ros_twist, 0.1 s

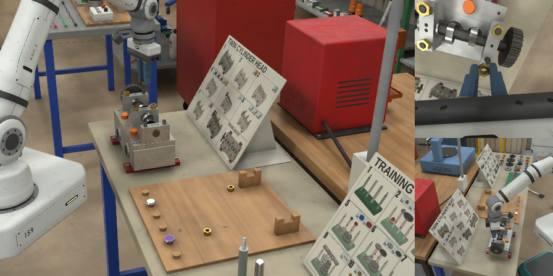R 104 567 181, 0 0 -100, -93 38 0, 16. Base. Camera 1042 -884 871, -40 80 -46, 89 46 2

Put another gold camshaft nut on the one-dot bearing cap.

twist: {linear: {x: -0.014, y: 0.008, z: -0.009}, angular: {x: -0.03, y: -0.01, z: 0.09}}
gripper: {position: 0.000}
cmd_vel: {linear: {x: 0.000, y: 0.000}, angular: {z: 0.00}}
